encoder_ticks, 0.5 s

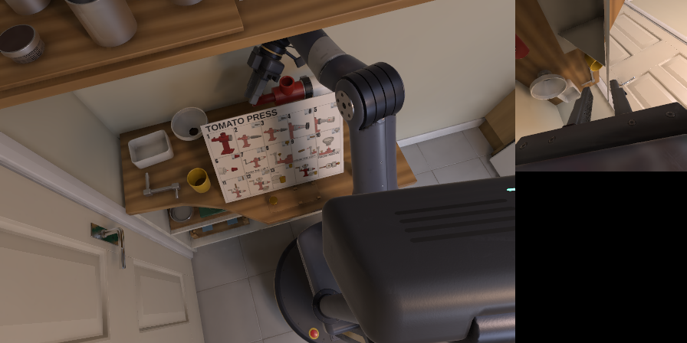R joints -9 40 57 40 102 -82, 509 210 296, -38 57 -72, -92 -17 35, 30. Torso joints 570. Base. Camera -21 281 974, 41 -4 -91, -25 -97 -7
1950,2498,2693,2500,3210,1110,30,570,0,0,2048

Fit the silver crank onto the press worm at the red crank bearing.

1757,2597,2506,2377,3128,1003,30,570,0,0,2048
